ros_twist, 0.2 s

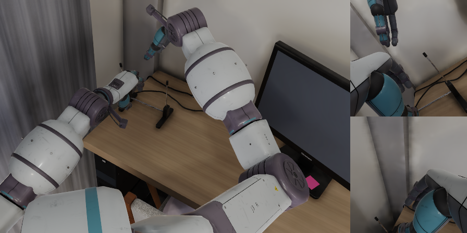R 852 -440 270, 28 44 -85, 81 -58 -4, 42, tips 21 27 153, 30 89 155, 6 89 154. L 808 -370 124, 45 -32 -83, -63 55 -55, 46, tips 22 -25 153, 30 -91 155, 6 -91 154. Camera -83 -207 944, 67 -24 -71, -25 -96 9

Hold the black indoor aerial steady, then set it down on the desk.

right_twist: {linear: {x: 0.021, y: 0.016, z: -0.008}, angular: {x: -0.05, y: 0.05, z: 0.09}}
right_gripper: {position: 0.042}
right_thumb: {thumb_x: 0.000, thumb_y: 0.000, thumb_z: 0.000}
right_index: {index_x: 0.000, index_y: 0.000, index_z: 0.000}
right_middle: {middle_x: 0.000, middle_y: 0.000, middle_z: 0.000}
left_twist: {linear: {x: 0.006, y: -0.010, z: -0.044}, angular: {x: -0.07, y: 0.19, z: -0.16}}
left_gripper: {position: 0.045}
left_thumb: {thumb_x: 0.000, thumb_y: 0.000, thumb_z: 0.000}
left_index: {index_x: 0.000, index_y: 0.000, index_z: 0.000}
left_middle: {middle_x: 0.000, middle_y: 0.000, middle_z: 0.000}
